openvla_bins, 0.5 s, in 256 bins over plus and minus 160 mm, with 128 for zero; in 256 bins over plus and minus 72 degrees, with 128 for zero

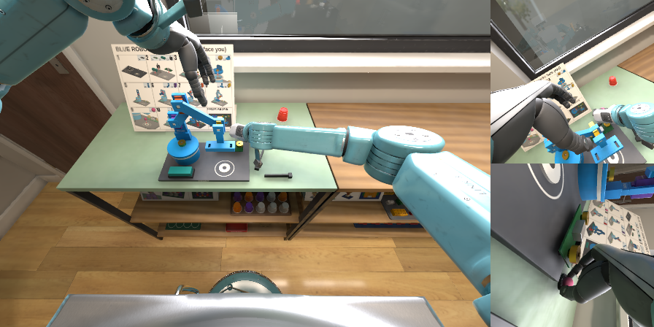R 3 -113 649, 28 -10 95, -92 -32 24, 9, tips 15 29 125, 15 63 125, 6 44 74. L -89 -169 366, 25 57 78, 1 81 -59, 75, tips 15 -2 124, 24 -92 126, 6 -91 126. Base. Camera 1273, 0 -59 -80

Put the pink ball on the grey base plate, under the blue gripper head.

128 111 104 128 128 128 0 128 131 128 128 125 128 128 128 123 128 128 128 128 128 128 199 128 128 128 128 128 128 128 128 128 128 128 128
